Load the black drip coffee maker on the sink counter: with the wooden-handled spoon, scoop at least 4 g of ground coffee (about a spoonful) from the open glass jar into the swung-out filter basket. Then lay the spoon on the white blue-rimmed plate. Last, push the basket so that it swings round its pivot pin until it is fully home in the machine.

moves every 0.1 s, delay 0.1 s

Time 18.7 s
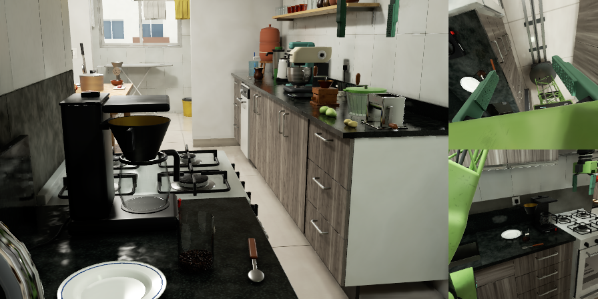C514 R579500513500600500599500516104e619391414

hold
R500501500
R500505500e500505500
R500510500e500511500
R500515500e500516500
R500519500e500519500
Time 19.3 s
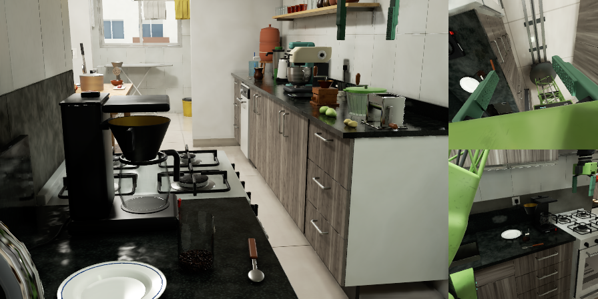C514 R579503513500600500599500516104e619394414

R500523500e500521501
R500527500e499522502
R500524500e500521501
R500521500e500521500
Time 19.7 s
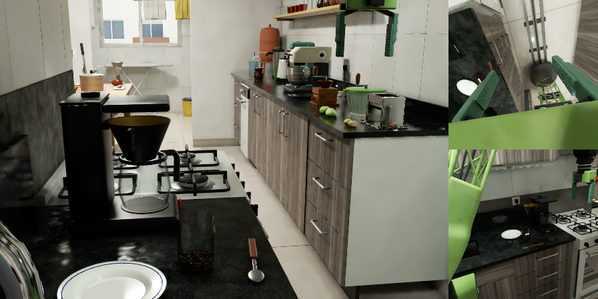C514 R579512513500600500599500516104e618402415

R500520500e500521500
R500521500e500521500
R500522500e500521500
R500520500e500521500
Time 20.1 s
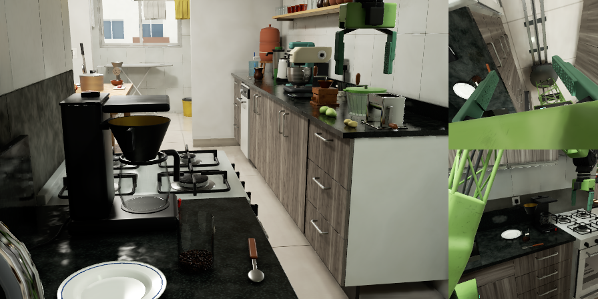C514 R579522513500600500599500516104e618411415

R500521500e500521500
R500520500e500521500
R500521500e500521500
R500520500e500521500
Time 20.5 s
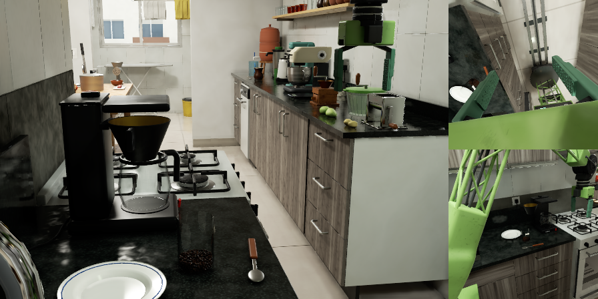C514 R579531513500600500599500516104e618420415

R500521500e500521500
R500521500e500521500
R500522500e500521500
R500521500e500521500
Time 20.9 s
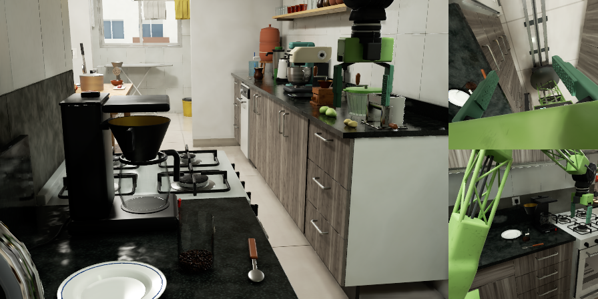C514 R579540513500600500599500516104e618429415

R500520500e500521500
R500520500e500521500
R500521500e500521500
R500521500e500521500
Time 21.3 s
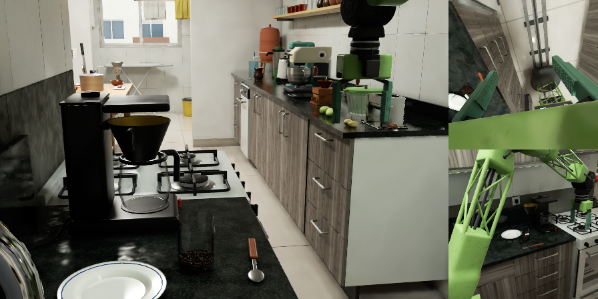C514 R579549513500600500599500516104e618438415

R500520500e500521500
R500519500e500521500
R500517500e501520499
R500512500e501517498
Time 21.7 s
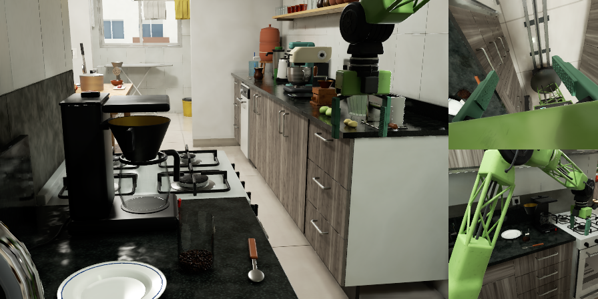C514 R579557513500600500599500516104e618447415

R500507500e500510499
hold
hold
hold
hold
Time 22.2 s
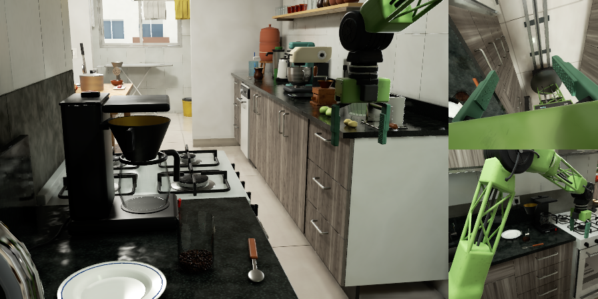C514 R579561513500600500599500516104e619452414

hold
B500500502
B498500509
B494500521
B490500535
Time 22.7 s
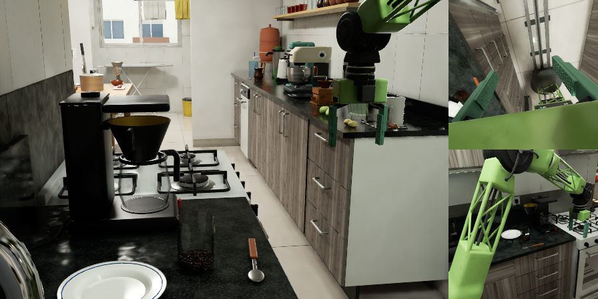C514 R576561511500600500598500517104e618452414

B487501547
B484502557
B482502565
B480503571
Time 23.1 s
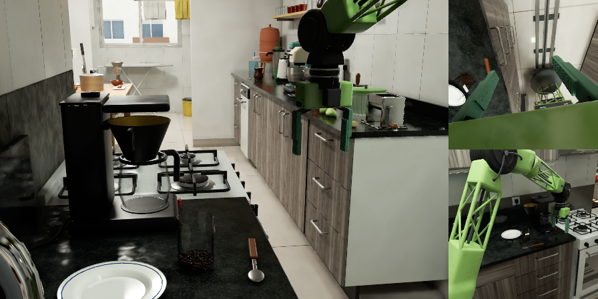C514 R549561492500600500595500532104e607452403

B480505576
B479506578
B479507577
B481508574
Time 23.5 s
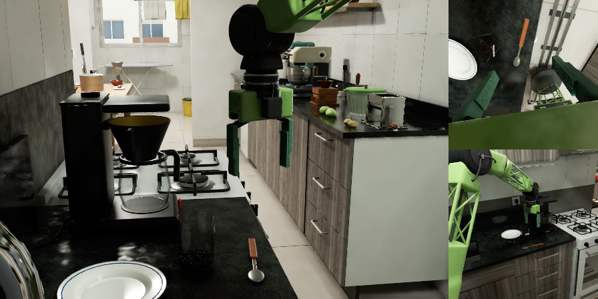C514 R514561455500600500585500552104e590452382

B483508570
B485508563
B488508554
B490507544
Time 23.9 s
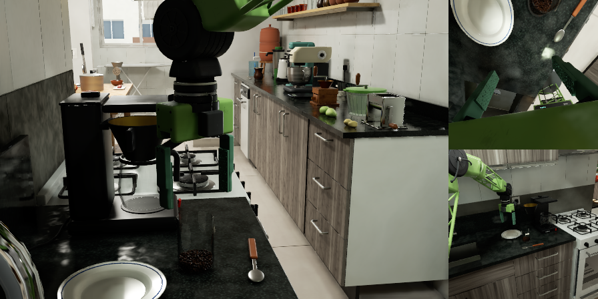C514 R489561417500600500573500568104e578452359

B493505532
B496503519
hold
hold
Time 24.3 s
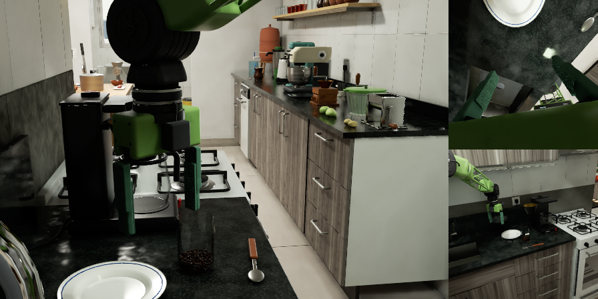C514 R480561399500600500567500574104e573452347

hold
hold
hold
R500498500499496499500
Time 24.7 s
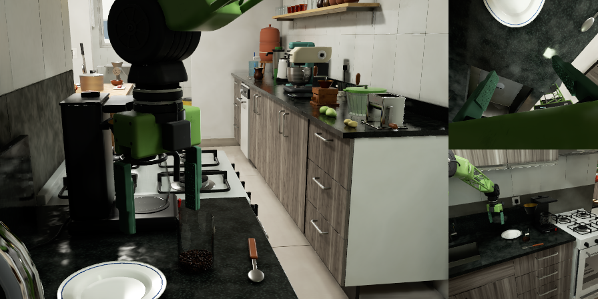C514 R480561400500600500567500574104e573452348

R501496501498491497500
R501495504497483495500
R502495506496476493500
R502496511496472491500
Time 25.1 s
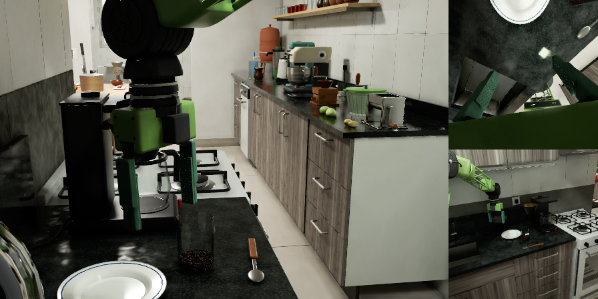C514 R481559401506600497553499585104e571453349

R503498515496471490500
R503502520497470489500
R503505524498470489500
R502508527500470489500
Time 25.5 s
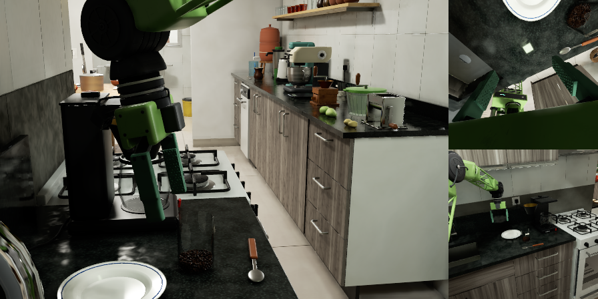C514 R482559408521598498511500599104e564458354

R502510529501469489500
R502512531503469489500
R501514532504470490500
R500515532505470490500
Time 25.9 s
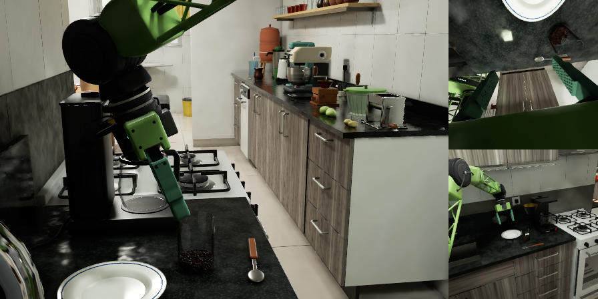C514 R483563421534593512466500594104e556464358

R501515532506469491500
R500516531507469492500
R500515528508470493500
R499514524509471494500
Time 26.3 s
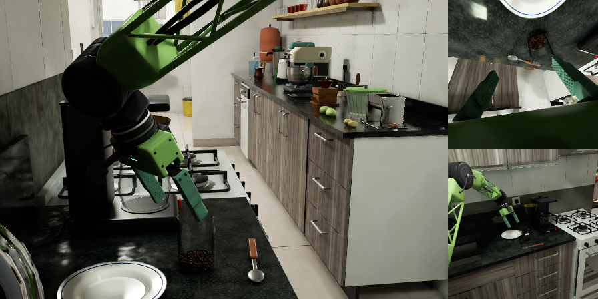C514 R483570434535586536429500570104e552467360

R499512520509473495500
R500508514507479497500
R500505508504487498500
R500502503502494499500
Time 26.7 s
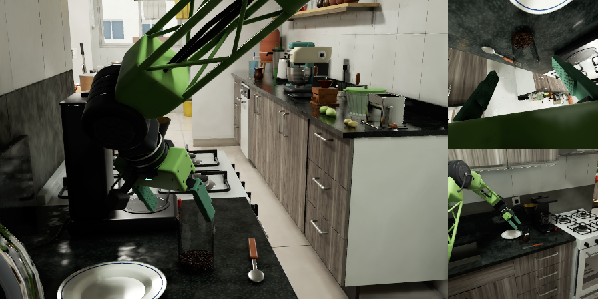C514 R483574442525580555409500541104e553466358

hold
R500500500
hold
hold
hold
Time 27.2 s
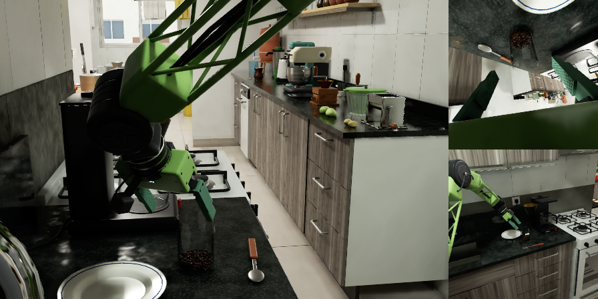C514 R483575442524579557408500539104e554465358

R502506503
R504513507
R507523514
R510530520
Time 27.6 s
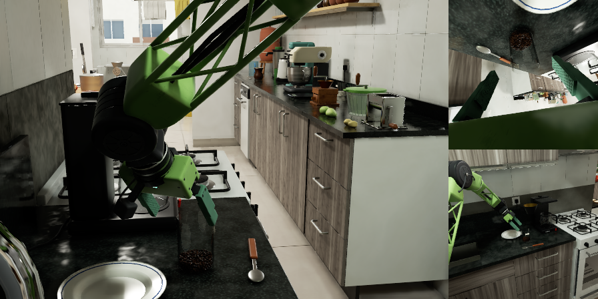C514 R484578444524579557408500539104e553466359

R510535524
R510534524
R509529520
R507523517
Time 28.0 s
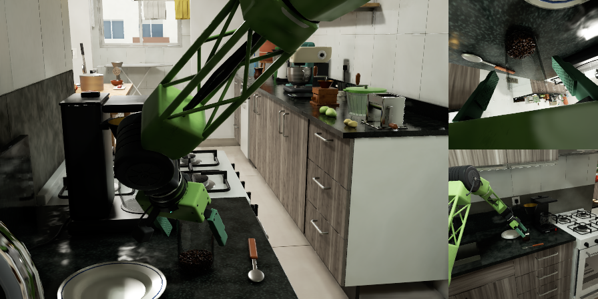C514 R488593454524579557408501539104e550472367

R505515511
R502509506
R501502502
hold
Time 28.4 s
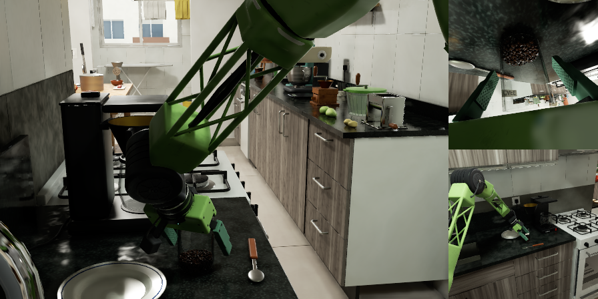C514 R490598458524579557408500539104e549475372

R500500500500500500460
R501500500500500500460
R500500500500500500460
R500500500500500500471
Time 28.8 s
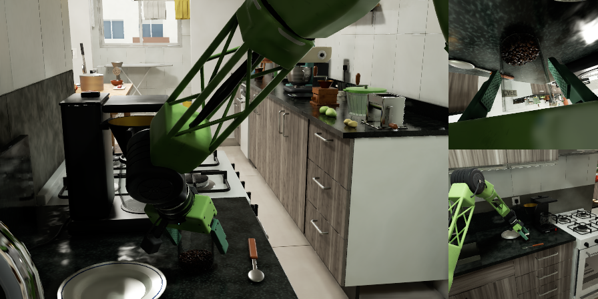C514 R490598458524579557408500539083e549475372

hold
hold
hold
hold
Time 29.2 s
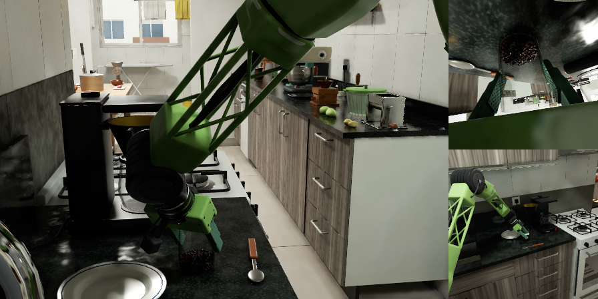C514 R490598458524579557408500539069e549475372

hold
hold
R500498499498500501500
R500495499494500503500
R500491499488500505500
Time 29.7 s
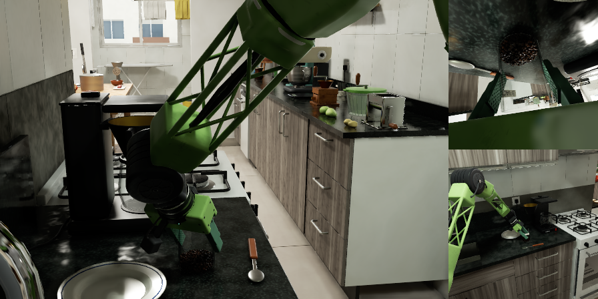C514 R490598458524579556408500539069e549475372

R500490498483500507500
R499491497480500509500
R499493498478500509500
R499496498476500510500
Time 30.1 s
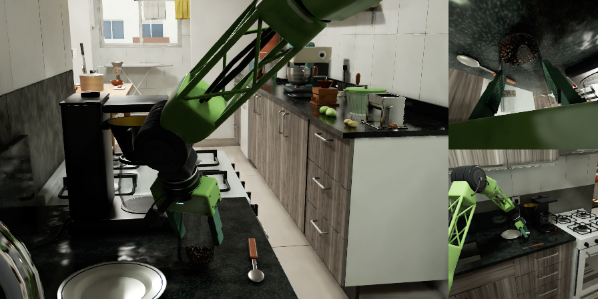C514 R490595457516592537408500539069e556472375

R499499497476500510500
R499500497476500510500
R499501497476500510500
R499503497476500510500
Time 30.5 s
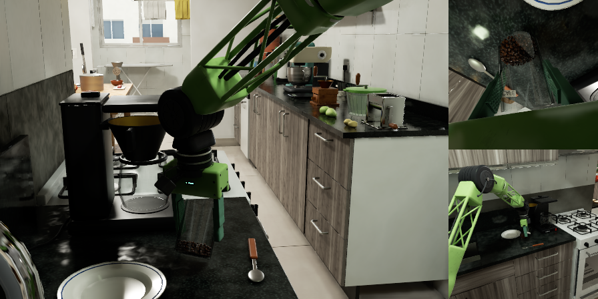C514 R490594456502600504408501539069e561473385

R499503497476500510500
R499505497476500511500
R499506498476500511500
R500507498476500510500
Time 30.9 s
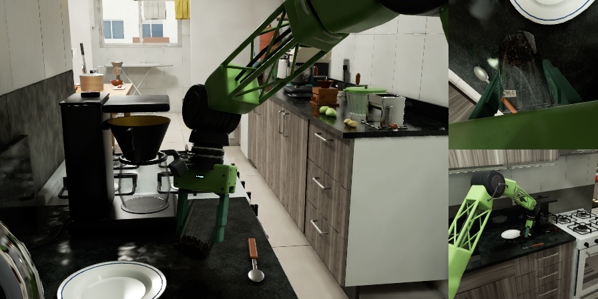C514 R489595455488595471408500539069e564480397

R500509498477500510500
R500510498478500509500
R500510498480500508500
R500511499484500506500
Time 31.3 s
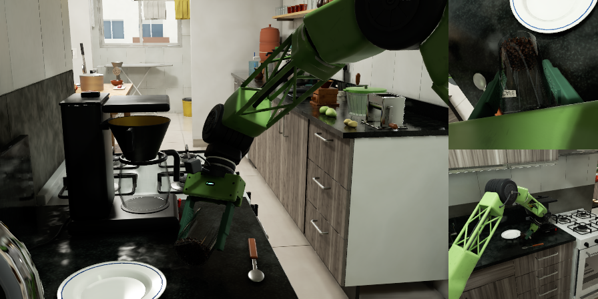C514 R489599454476578442408500539068e565490411

R500510499487500505500
R499507498491500504500
R500505499494500502500
hold
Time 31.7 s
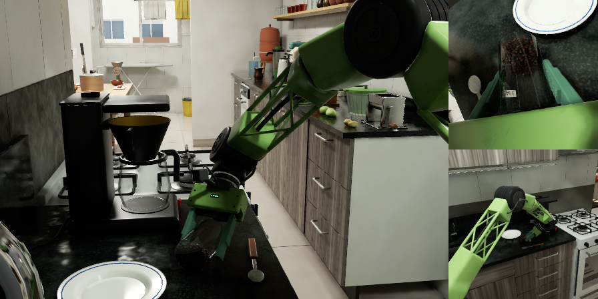C514 R489603453470563429408500539068e564499419

R500501500499500500536
hold
hold
hold
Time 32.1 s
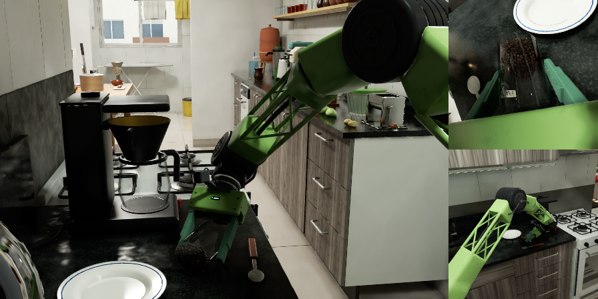C514 R489603453470561427408500539081e564501420

hold
hold
hold
hold
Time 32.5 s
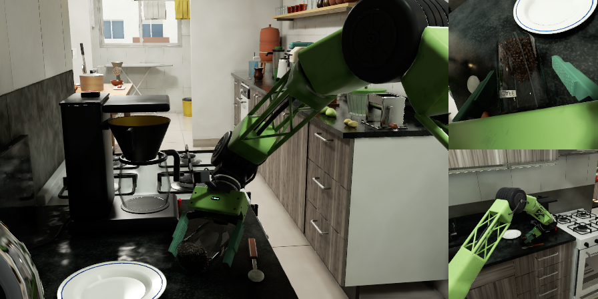C514 R489603453470561427408500539104e564501421

hold
hold
R502495504
R504489510501500500500
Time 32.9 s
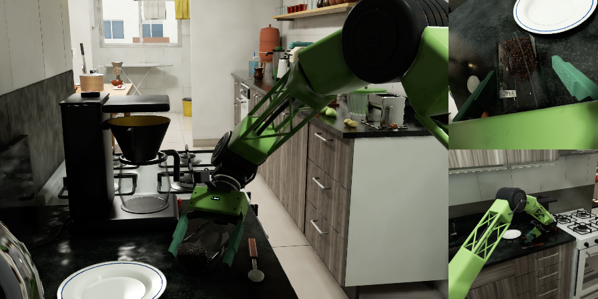C514 R489603453470561427408500539104e564501421

R508479518502499500500
R512471523504498499500
R517468524509495497500
R521469522514492495500
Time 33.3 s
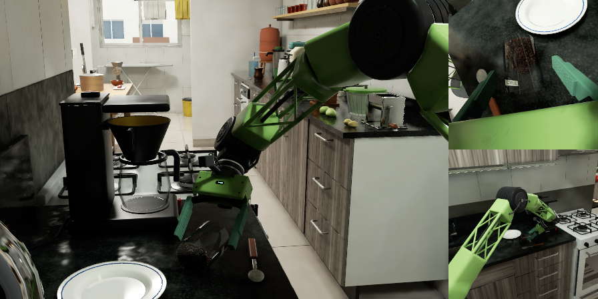C514 R492595460471564429407500537104e567499421

R526473520519490494500
R530478519522488494460
R533485516523487494460
R533497514524488495460
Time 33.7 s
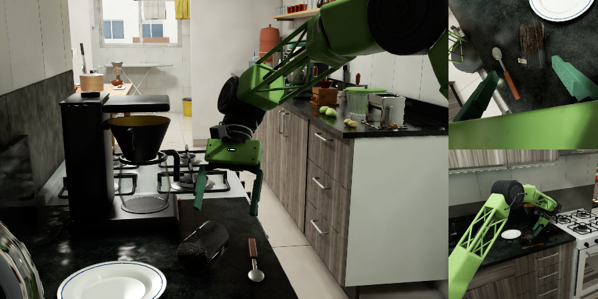C514 R503584469486582444403499524100e572489415

R528511510524488496462
R522521506522488497500
R513525503517491498500
R507519501511494499500
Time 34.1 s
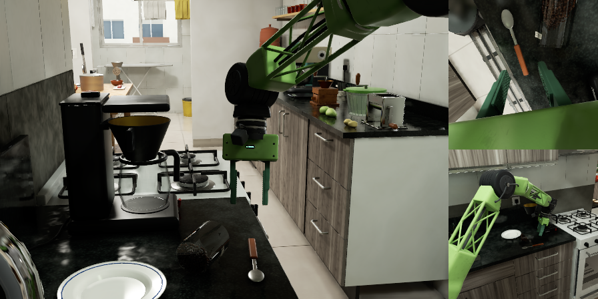C514 R515587473498596473400500507050e576478404

R502511500506497500500
hold
hold
hold
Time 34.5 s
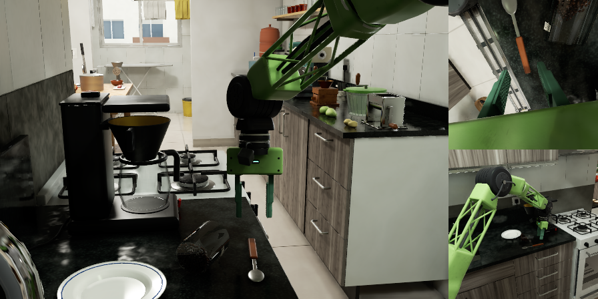C514 R517592474499598483400500501050e576476402

R500505501500500499480
R500512502
R499522503500500500500
R499529503
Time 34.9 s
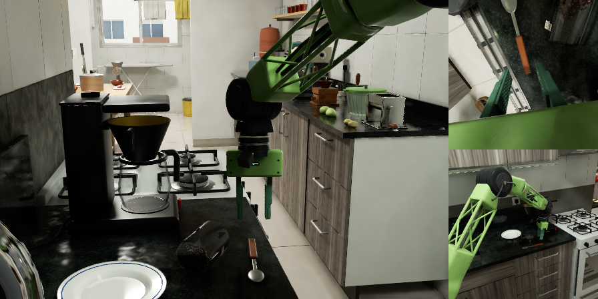C514 R516594474500598483400500501039e576477402

R499531502
R500528500
R500520498
R500514498
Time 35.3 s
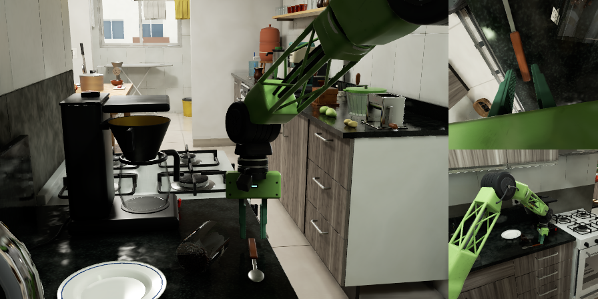C514 R516607475500598483400500501030e573482407

R500507498
R500504499
R500505499
hold
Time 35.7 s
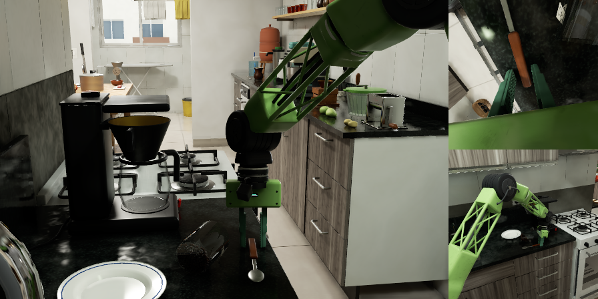C514 R516610474500599483400500501030e572483407

hold
R500505499499500500490
R500505499499500500490
R500505499499500500490
R500503500500500500477
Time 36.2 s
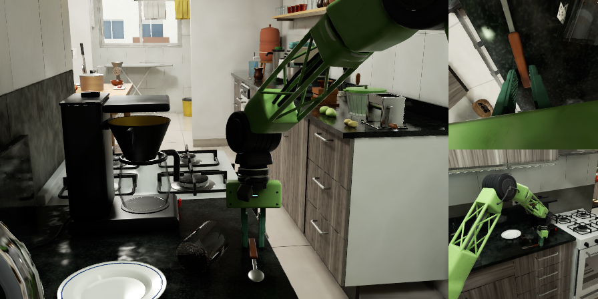C514 R516610474500599483400500501020e572483407

hold
R500502500
hold
hold
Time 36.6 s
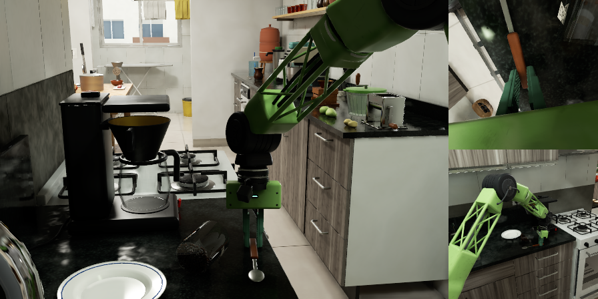C514 R516610474500599483400500501015e572483407

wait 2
R500498500
R500493501
R499482505
R498473511500501500500
R497470523500503500500
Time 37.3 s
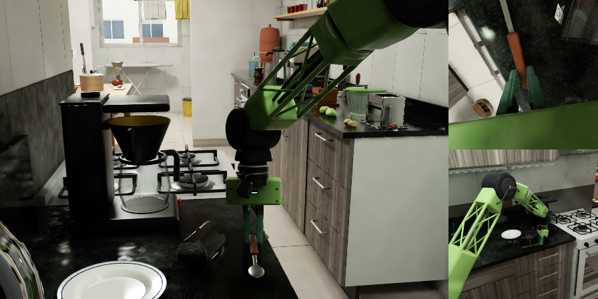C514 R516607475500599483400500501015e573482407

R497473535501506500500
R496479545502509500500
R496483548503511500500
R495493549503512499500
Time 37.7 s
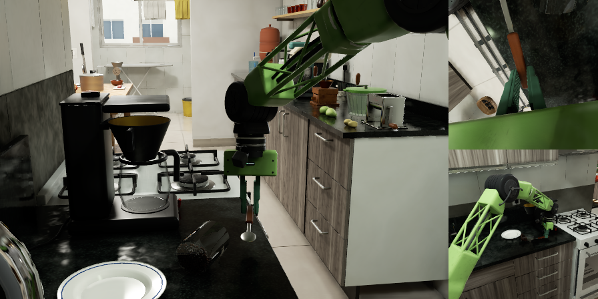C514 R515595489498599485400500509015e574485411

R495501545503513499500
R494512533503514499500
R496518520504513500500
R497519508503510500500
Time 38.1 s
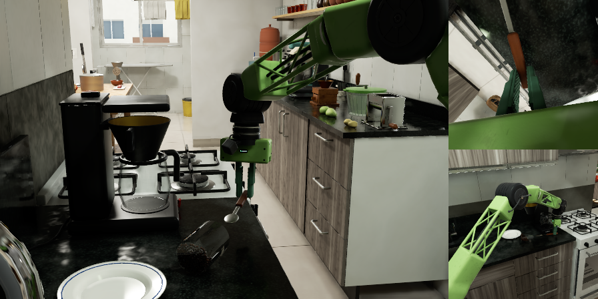C514 R513595507498599489404501528015e572495421

R499515500502507500500
R499508498
R500502498
hold
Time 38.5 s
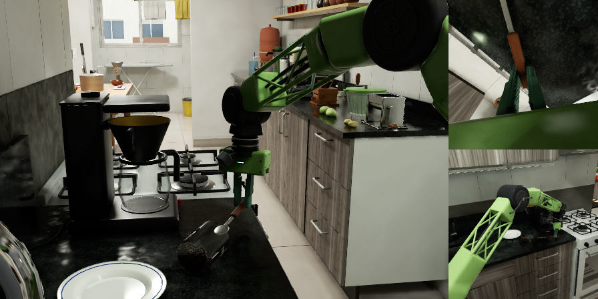C514 R512601508496600492408500538015e572497422

hold
R498502495
R496503489
R493504481501500499500
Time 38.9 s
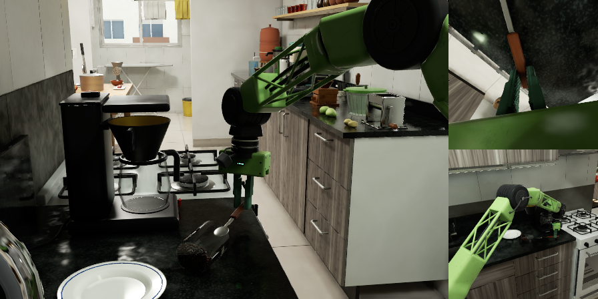C514 R511602507496600492408500538015e572496421

R491505475502500499500
R489505471502500499500
R489503472502500499500
R489502474
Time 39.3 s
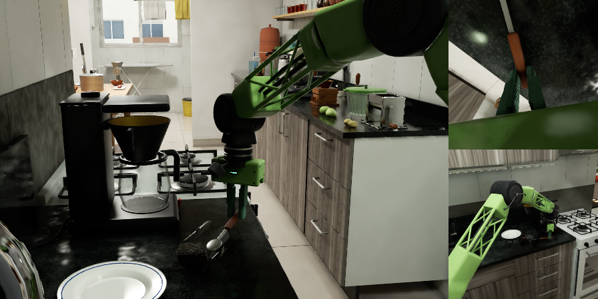C514 R508604496498600495408500538015e569491415

R490501476500500500500
R492501479
R492502482498500501500
R494503485497500501500
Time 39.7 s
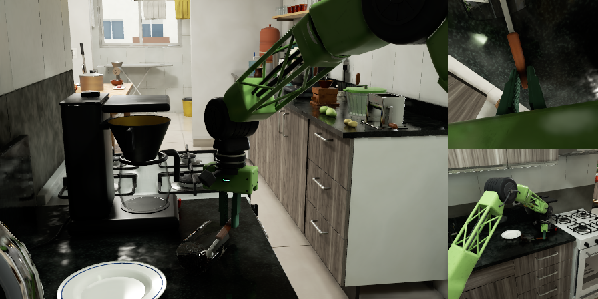C514 R503605486498600495408500538015e567487409

R495503488497500501500
R496503491497500501500
R498502495497500501500
R500502498497500501500
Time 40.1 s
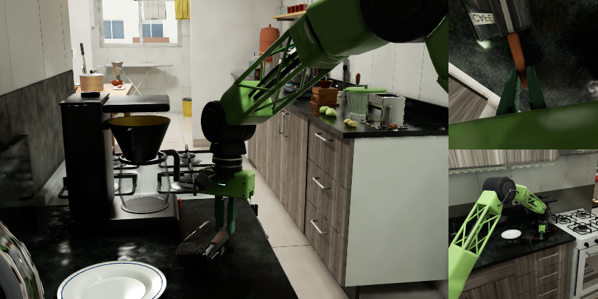C514 R501606482496600491408500538015e566487407

R500501499497500501500
R500501500496500502500
R500501500495500503500
R500500501494500503500
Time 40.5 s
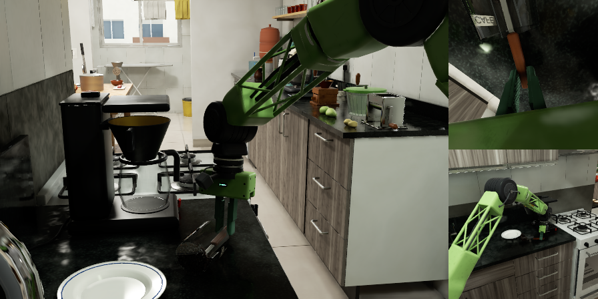C514 R501606481494599486408500538015e566488409

R500497501495500502500
R501495503497500501500
R502492504
R503490506501500499500
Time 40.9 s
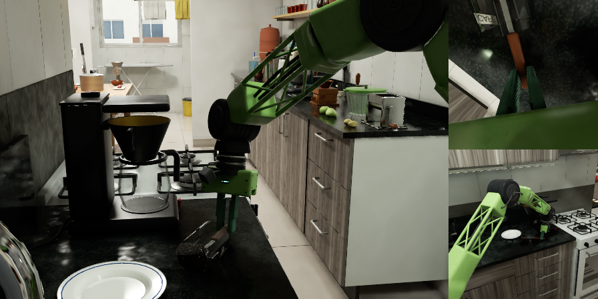C514 R502605482492598480408500538015e567490412

R502491506503500499500
R502493505503500499500
R502496503
R503499501
